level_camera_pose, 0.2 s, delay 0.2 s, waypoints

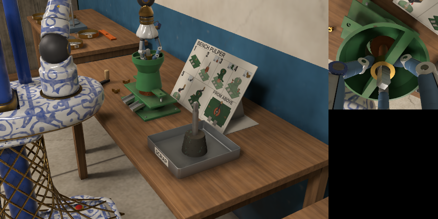R -76 547 1545, 0 100 1, 48 1 -88, 31, tips 0 -25 146, 21 12 146, -18 11 146. Base. Camera 1564, -1 46 89, 100 1 0
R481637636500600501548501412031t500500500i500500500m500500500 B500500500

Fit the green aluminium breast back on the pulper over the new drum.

R481638636500600501548501412017t500528485i469476477m529480479
